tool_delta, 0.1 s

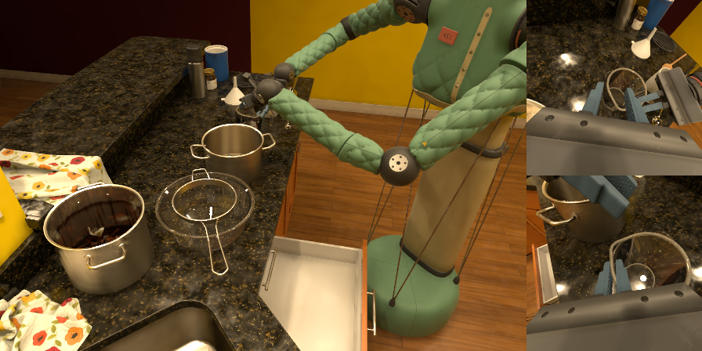R -10 777 1415, -47 59 -65, -85 -10 52, 8. L -64 706 1370, -40 59 70, 83 -8 54, 38. Camera 1799, 0 61 79, 100 0 0

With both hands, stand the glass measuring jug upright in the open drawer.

R499500500500500501492 L498496528510501497500
